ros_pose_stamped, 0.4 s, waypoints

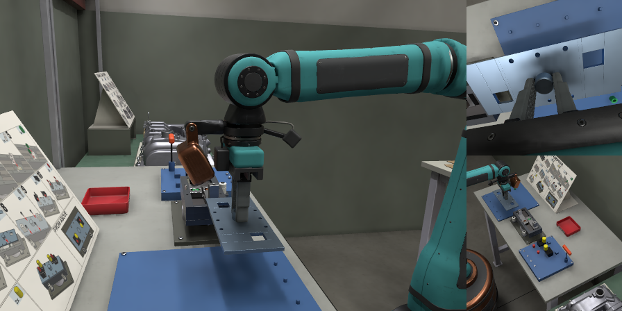R 477 148 998, 0 -1 -100, -27 96 0, 25. Camera 450 753 1241, 7 -97 -23, -100 -8 3
pose: {position: {x: 0.4771, y: 0.1480, z: 0.9983}, orientation: {x: 0.136, y: -0.991, z: 0.002, w: 0.002}}
gripper: {position: 0.0254}

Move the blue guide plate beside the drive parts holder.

pose: {position: {x: 0.4611, y: 0.1816, z: 0.9422}, orientation: {x: 0.136, y: -0.991, z: -0.001, w: 0.001}}
gripper: {position: 0.0004}
